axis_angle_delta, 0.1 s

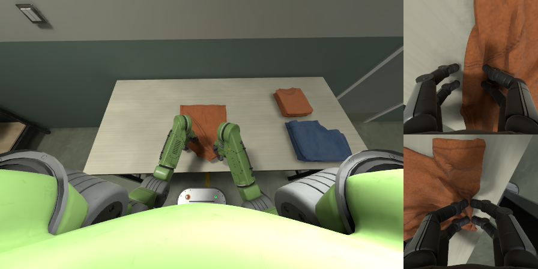R 344 -106 77, 0 1 -100, -94 -35 0, 0, tips 18 -10 143, 18 6 142, -18 7 143, -18 -9 143. L 434 83 16, 4 -3 -100, 74 -67 4, 42, tips 19 28 146, 18 -29 146, -18 -29 146, -18 29 146. Base. Head 0 63. Camera 94 0 804, 45 0 -89, 0 -100 0

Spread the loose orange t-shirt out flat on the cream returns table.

right position: 0.0 0.0 0.0; thumb: 0.0 2.4 -1.4; index: 0.0 -3.3 -2.2; middle: 0.0 -3.5 -2.4; ring: 0.0 3.5 -2.4
left position: 0.0 0.0 -0.2; rotation: -0.76 0.47 -0.45 0.1; gripper: 4.1; thumb: 0.0 0.0 0.0; index: 0.0 0.1 0.0; middle: 0.0 0.0 0.0; ring: 0.0 0.0 0.0
base: 0.0 0.0 0.0
